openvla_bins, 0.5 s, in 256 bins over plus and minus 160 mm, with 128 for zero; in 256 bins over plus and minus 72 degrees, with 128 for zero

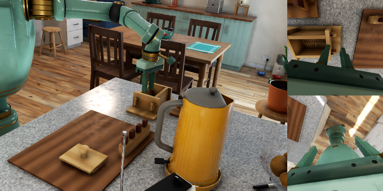R -619 -282 771, -8 90 43, -97 2 -23, 110. L 17 -31 1113, -8 90 42, -66 27 -70, 30. Base. Camera 568, 8 -90 -42

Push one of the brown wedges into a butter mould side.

128 128 128 128 128 128 255 125 159 57 122 200 162 76 128 128 128
